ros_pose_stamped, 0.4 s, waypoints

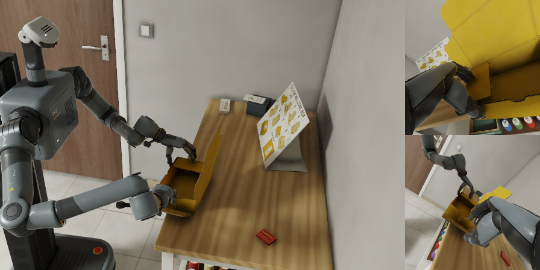R 545 -235 929, 8 35 -93, 17 92 36, 32, tips 16 22 124, 26 71 124, 6 71 125, -15 71 121. L 559 126 861, 30 -4 -95, -94 -16 -29, 80, tips 16 2 123, 28 -95 125, 6 -96 125, -17 -95 121. Base. Camera 752 -1262 1870, -7 85 -53, 99 12 6
right_pose: {position: {x: 0.5454, y: -0.2348, z: 0.9287}, orientation: {x: 0.093, y: 0.979, z: 0.182, w: 0.022}}
right_gripper: {position: 0.0320}
right_thumb: {thumb_x: 0.0163, thumb_y: 0.0225, thumb_z: 0.1236}
right_index: {index_x: 0.0257, index_y: 0.0709, index_z: 0.1244}
right_middle: {middle_x: 0.0056, middle_y: 0.0711, middle_z: 0.1248}
right_ring: {ring_x: -0.0148, ring_y: 0.0715, ring_z: 0.1205}
left_pose: {position: {x: 0.5595, y: 0.1264, z: 0.8606}, orientation: {x: -0.751, y: 0.642, z: -0.131, w: 0.082}}
left_gripper: {position: 0.0804}
left_thumb: {thumb_x: 0.0165, thumb_y: 0.0017, thumb_z: 0.1234}
left_index: {index_x: 0.0280, index_y: -0.0948, index_z: 0.1251}
left_middle: {middle_x: 0.0056, middle_y: -0.0957, middle_z: 0.1247}
left_ring: {ring_x: -0.0169, ring_y: -0.0948, ring_z: 0.1212}
base: {forward: 0.0000, left: 0.0000, turn_left: 0.000}

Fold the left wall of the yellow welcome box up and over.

right_pose: {position: {x: 0.5382, y: -0.2649, z: 0.8600}, orientation: {x: 0.102, y: 0.961, z: 0.254, w: 0.026}}
right_gripper: {position: 0.0317}
right_thumb: {thumb_x: 0.0162, thumb_y: 0.0232, thumb_z: 0.1236}
right_index: {index_x: 0.0254, index_y: 0.0709, index_z: 0.1239}
right_middle: {middle_x: 0.0056, middle_y: 0.0712, middle_z: 0.1248}
left_pose: {position: {x: 0.5600, y: 0.1278, z: 0.8463}, orientation: {x: -0.754, y: 0.643, z: -0.115, w: 0.064}}
left_gripper: {position: 0.0652}
left_thumb: {thumb_x: 0.0166, thumb_y: 0.0003, thumb_z: 0.1240}
left_index: {index_x: 0.0278, index_y: -0.0947, index_z: 0.1252}
left_middle: {middle_x: 0.0056, middle_y: -0.0870, middle_z: 0.1265}
left_ring: {ring_x: -0.0170, ring_y: -0.0944, ring_z: 0.1212}
